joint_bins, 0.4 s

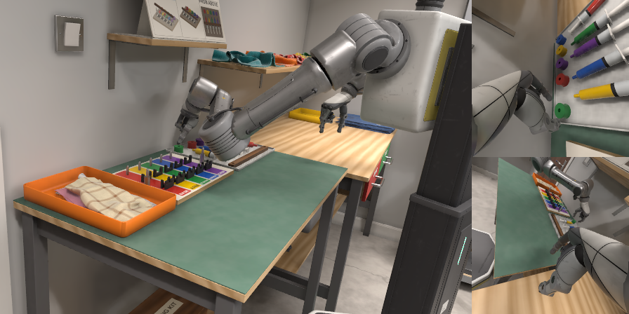R joints 98 80 -143 130 -33 0 99, 408 -223 130, 0 0 -100, 34 94 0, 47, tips 12 8 134, 16 94 136, 7 47 81, -11 43 71. L joints 32 36 -36 97 26 -64 0, 721 250 56, 23 29 -93, -79 62 0, 28, tips 14 -20 134, 17 -81 135, 7 -47 80, -11 -44 72. Torso joints 758. Base. Camera -400 1083 434, 68 -68 -29, -68 -73 11

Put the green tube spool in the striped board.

128 128 128 128 128 128 128 115 128 128 128 128 128 128 128 128 128 128 128 128 126 115 130 121 99 116 156 66 128 127 128 128 128 128 128 128 128 128 128 128 128 128 128 128
